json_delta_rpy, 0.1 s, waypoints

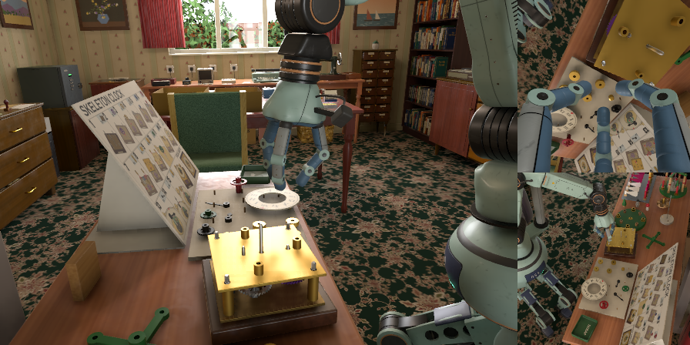R 344 287 160, 11 6 -99, 88 47 13, 35, tips 0 -26 147, 22 13 146, -22 13 147. Base. Camera 200 816 360, 32 -89 -33, -94 -33 -2

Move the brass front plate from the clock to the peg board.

{"arm": {"position": {"x": -1.6, "y": 32.1, "z": -0.3}, "rotation": {"roll": 0.8, "pitch": -1.2, "yaw": 1.4}, "thumb": {"thumb_x": 0.0, "thumb_y": -1.4, "thumb_z": -0.3}, "index": {"index_x": 0.2, "index_y": 0.1, "index_z": -0.7}, "middle": {"middle_x": -1.1, "middle_y": 0.1, "middle_z": -0.2}}, "base": {"forward": -0.3, "left": -0.4, "turn_left": 0.0}}
